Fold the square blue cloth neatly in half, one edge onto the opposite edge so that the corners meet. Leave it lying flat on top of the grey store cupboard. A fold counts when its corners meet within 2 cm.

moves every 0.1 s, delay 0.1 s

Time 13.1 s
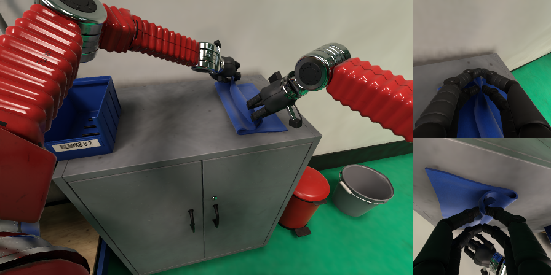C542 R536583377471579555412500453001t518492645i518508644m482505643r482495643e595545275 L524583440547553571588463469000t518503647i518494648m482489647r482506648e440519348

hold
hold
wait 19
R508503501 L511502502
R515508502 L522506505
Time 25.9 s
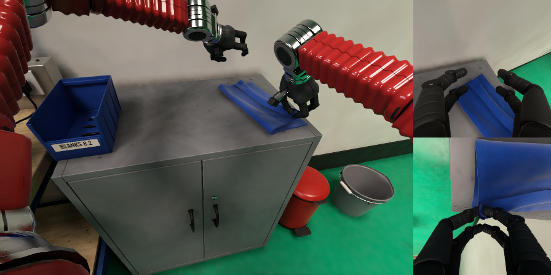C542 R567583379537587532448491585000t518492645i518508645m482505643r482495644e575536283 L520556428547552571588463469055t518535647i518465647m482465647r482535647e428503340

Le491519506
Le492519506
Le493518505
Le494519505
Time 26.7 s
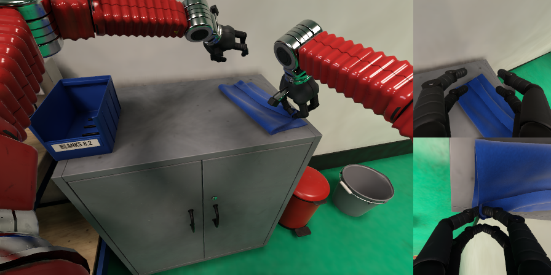C542 R567583379537587532448491585000t518492645i518508645m482505643r482495644e576536283 L520557428547553571588463469055t518535647i518465647m482465647r482535647e422516344

L507518475503516506500t500499500i500501500m500501500r500499500e495489495
L508521472503517506500r500501500e496492496
L509522470504517506500t500503501i500496501r500504501e497497498
L510522469504517506500e497500499
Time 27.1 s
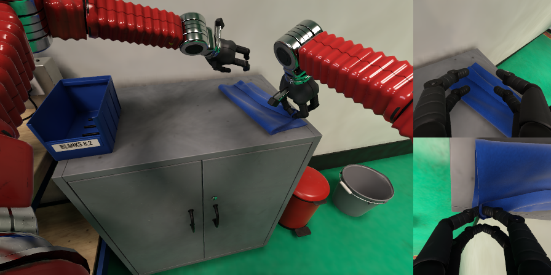C542 R567583379537587532448491585000t518492645i518508645m482505643r482495644e575536284 L524565418558554561581472448049t518533647i518468646m482468646r482532646e420513342

L512521468503517507500e501499500
L513521468503517507500
L514519470503517506500
L515518471503517506500
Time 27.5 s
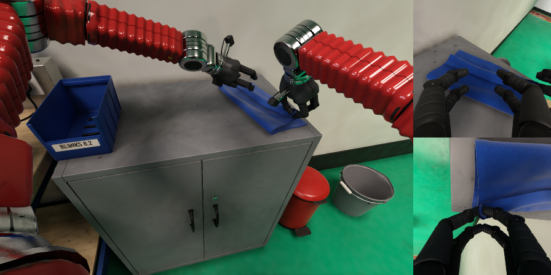C542 R567583379537587532448491585000t518492645i518508645m482505643r482495644e575536284 L529575405566557549568483428050t518534647i518467647m482467647r482533647e420513342

L516516473503517507500
L517515475503517507500e524485501
L516512480503515506500e523486500
L514511484503514505500e517498503
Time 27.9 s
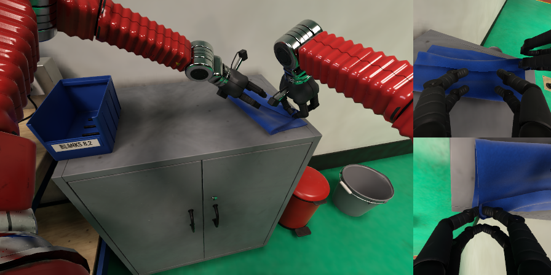C542 R567583379537587532448491585000t518492645i518508645m482505643r482495644e575536284 L536582394571562535550492414050t518534647i518467647m482467647r482533647e427508343

L514507487503513505500e505513506
L514508487503515505500e499528510
L513508487503515505500
L511506490502509503500
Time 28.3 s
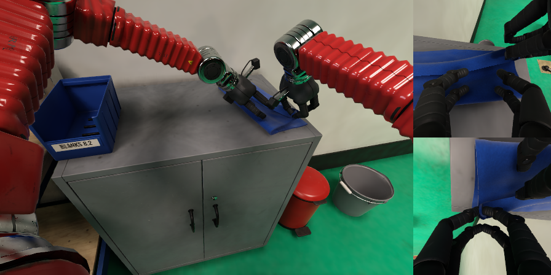C542 R567583379537587532448491585000t518492645i518508645m482505643r482495644e576536283 L543587389572566523532498405050t518533647i518467647m482467647r482533647e431512345

L508503493
L505504495
R500498500 L503505497
R502498501 L501503498
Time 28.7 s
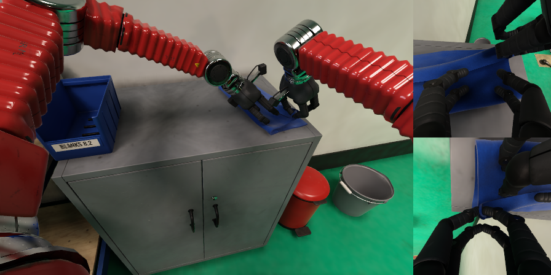C542 R567583379537587532448491585000t518492645i518508645m482505643r482495644e576536284 L546589386572567520527500404050t518533647i518467647m482467647r482533647e434515346

R505497501
R509496501
R513496503
R516497504 L500499499
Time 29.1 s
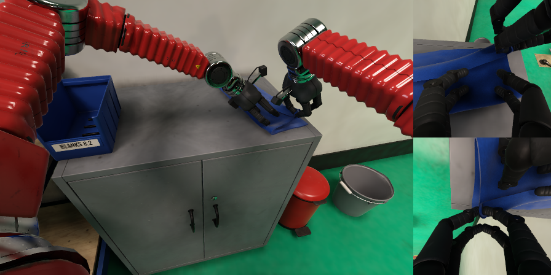C542 R570582380537587532448491585000t518492645i518508645m482505643r482495644e576536283 L546590386572567520527500404050t518533647i518467647m482467647r482533647e435515347

R516498504 Lr500501500
R516499504
R516501504
R513502503
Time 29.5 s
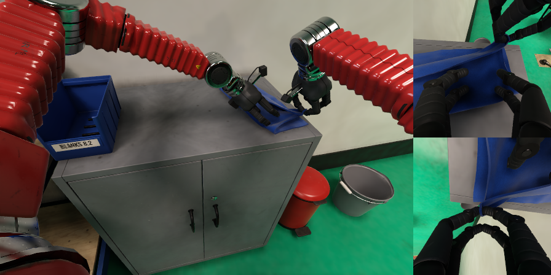C542 R577582382537587532448491585000t518492645i518508645m482505643r482495644e576536284 L546590386572567520527500404050t518534647i518467647m482467647r482533647e435515347

R511502502
R509501502
R507501501
R503499501
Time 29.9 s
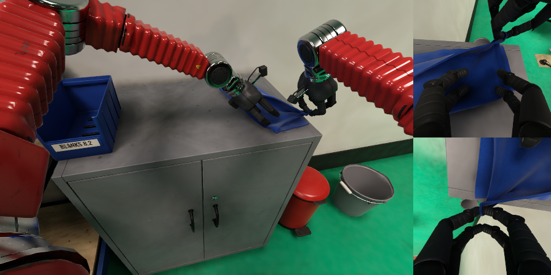C542 R581584383537587532448491585000t518492645i518508645m482505643r482495644e575537284 L546590386572567520527500404050t518534647i518467647m482467646r482533647e435515347

R502498500
hold
hold
R498499497 L497499499500501500500
R495499495500502500500 L495500499500502500500
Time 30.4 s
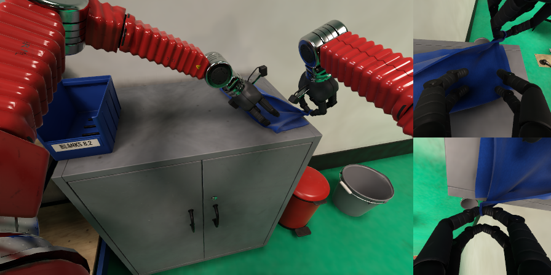C542 R582584383537587532448491585000t518492645i518508645m482505643r482495644e575537284 L546590386572567520527500404050t518534647i518467647m482467646r482533647e435515347

R490499492500503500500 L491500498500503500500
R485498490500504500500 L488500498500504500500
R482498488500506499500 L485499497500505500500
R481498487500507499500 L483499497500507500500e482510498
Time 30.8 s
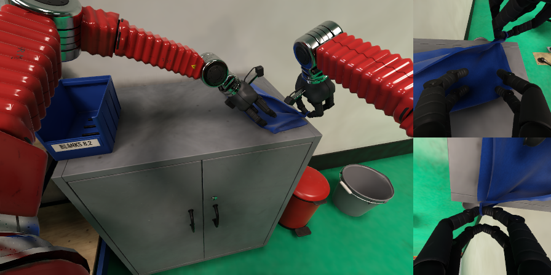C542 R578584381538587531451491587000t518492645i518508645m482505643r482495644e577537283 L543590385573567518523500403050t518534647i518467647m482467646r482533647e430519347

R480499488500506500500 L482499497500507500500e482508497
R482499488500506500500 L483499497500507500500m500500501e484507497
R483498490500506500500 L485499497500506500500e485507497
R485498491500505500500 L487499498500505500500e489507498
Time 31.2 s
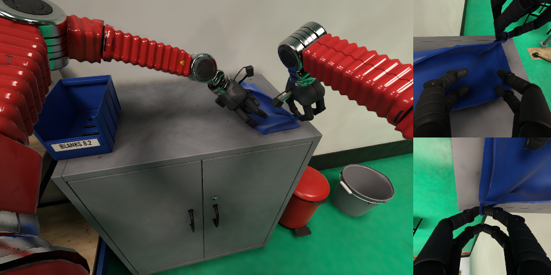C542 R571584376541587527459491591000t518492645i518508645m482505643r482495644e577537283 L537590384574567511514500401050t518534647i518467647m482467647r482533647e423523346

R489499493499504500500 L490499498500504500500e491505498
R493499495 L493499498m500499500e496501499
R496498498500501500500 L496499499500501500500e500499500
Lm500499499r500499500
